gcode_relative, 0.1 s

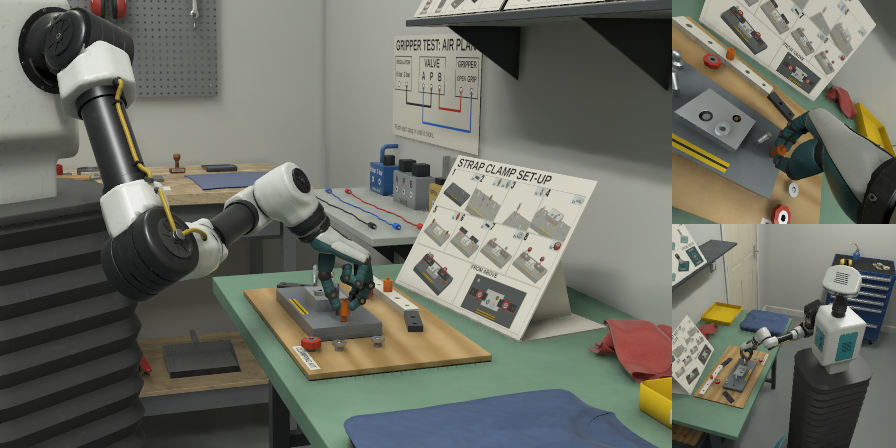R 341 -392 70, 0 0 -100, 83 -56 0, 10, tips 15 34 124, 24 60 125, 7 59 125, -10 43 56, -22 42 51. Base. Camera -791 -1254 481, 77 60 -19, 61 -79 0

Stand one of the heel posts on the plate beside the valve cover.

G91 G1 X0.0 Y0.0 Z0.0 A0.0 B0.0 C0.0 S0.0
